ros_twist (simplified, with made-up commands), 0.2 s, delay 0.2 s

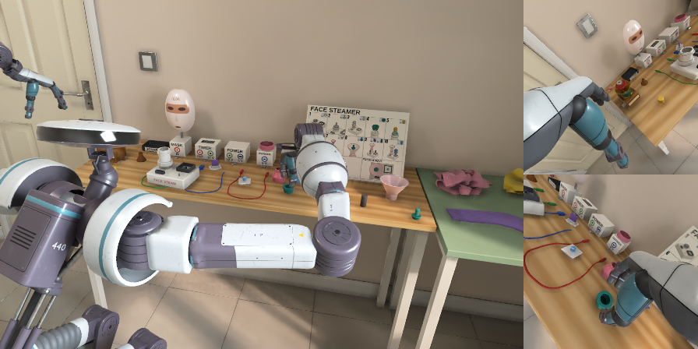R 785 -324 65, 2 2 -100, 77 64 3, 61, tips 22 17 153, 34 98 155, 9 99 154. L 447 556 275, 0 0 -100, -100 0 0, 119, tips 21 14 152, 30 -130 154, 6 -130 154. Base. Camera -417 -834 722, 79 41 -44, 47 -88 3

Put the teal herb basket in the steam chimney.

right_twist: {linear: {x: 0.013, y: 0.006, z: -0.062}, angular: {x: 0.02, y: -0.04, z: 0.04}}
right_gripper: {position: 0.061}
right_thumb: {thumb_x: 0.000, thumb_y: 0.000, thumb_z: 0.000}
right_index: {index_x: 0.000, index_y: 0.000, index_z: 0.000}
right_middle: {middle_x: 0.000, middle_y: 0.000, middle_z: 0.000}
left_twist: {linear: {x: 0.000, y: 0.000, z: 0.000}, angular: {x: 0.00, y: 0.00, z: 0.00}}
left_gripper: {position: 0.119}
left_thumb: {thumb_x: 0.000, thumb_y: 0.000, thumb_z: 0.000}
left_index: {index_x: 0.000, index_y: 0.000, index_z: 0.000}
left_middle: {middle_x: 0.000, middle_y: 0.000, middle_z: 0.000}
cmd_vel: {linear: {x: 0.000, y: 0.000}, angular: {z: 0.00}}
